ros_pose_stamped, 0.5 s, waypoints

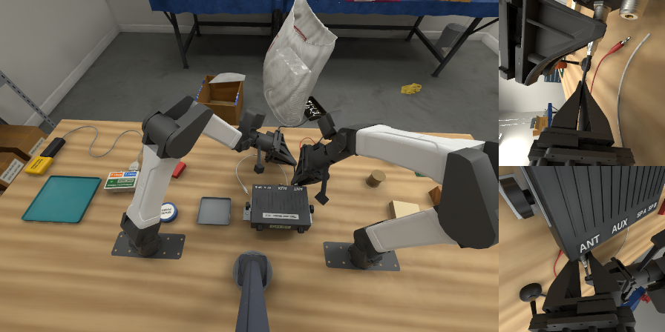R 253 -125 55, 11 52 -84, 1 85 53, 17. L 331 -122 54, -16 -94 -29, -3 30 -95, 4. Camera -88 4 634, 57 3 -82, 5 -100 0
right_pose: {position: {x: 0.2531, y: -0.1248, z: 0.0553}, orientation: {x: 0.019, y: 0.960, z: 0.274, w: 0.052}}
right_gripper: {position: 0.0173}
left_pose: {position: {x: 0.3315, y: -0.1216, z: 0.0543}, orientation: {x: -0.035, y: -0.801, z: 0.593, w: 0.074}}
left_gripper: {position: 0.0042}

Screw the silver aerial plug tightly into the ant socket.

right_pose: {position: {x: 0.2529, y: -0.1241, z: 0.0555}, orientation: {x: 0.004, y: 0.997, z: 0.039, w: 0.072}}
right_gripper: {position: 0.0126}
left_gripper: {position: 0.0018}
